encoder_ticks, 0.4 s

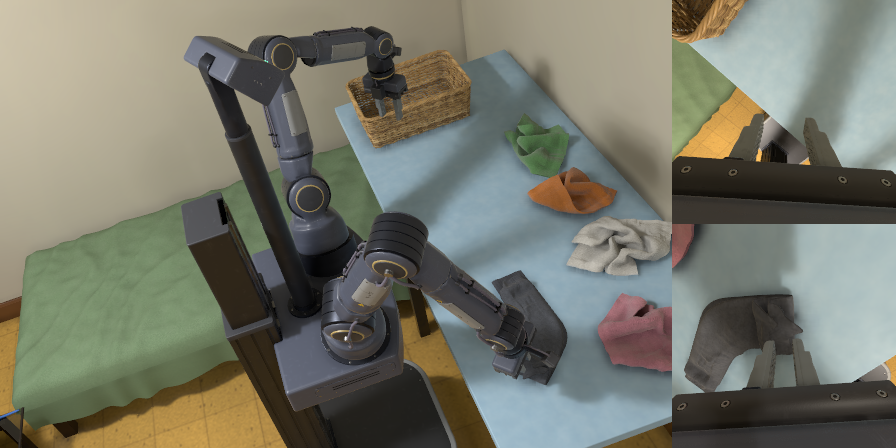R joints 21 19 -13 122 12 24 3, 373 -337 871, 24 20 -95, -72 -63 -31, 18. L joints 3 5 -25 99 -17 68 17, 355 429 1039, 0 -1 -100, 65 -76 0, 44. Torso joints 515. Base. Camera 40 -1160 2201, 4 73 -68, 94 -25 -22
2291,2267,1903,3433,2189,2324,2082,18,2083,2102,1761,3177,1859,2820,2246,44,515,0,0,2048

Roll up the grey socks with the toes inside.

2372,2291,1967,3432,2258,2296,1993,37,2083,2102,1761,3177,1859,2821,2246,44,515,0,0,2048
